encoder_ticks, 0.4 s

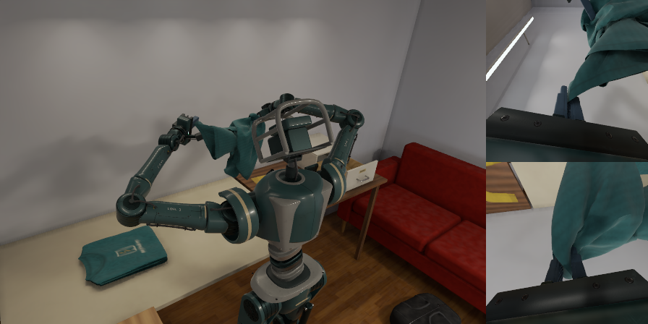R joints 151 52 -111 114 -84 69 -127, 473 -187 1393, 75 14 -65, -18 98 0, 15. L joints 113 67 -86 115 -58 14 -113, 486 127 1453, 57 -82 9, 20 4 -98, 2. Torso joints 502. Base. Camera -682 723 1944, 72 -52 -46, -57 -82 5
3761,2634,781,3343,1091,2834,602,15,3329,2810,1075,3360,1393,2205,762,2,502,0,0,2048

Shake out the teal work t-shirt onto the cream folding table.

3762,2648,788,3337,1119,2847,562,8,3517,2700,1018,3277,1229,2296,885,0,502,0,0,2048
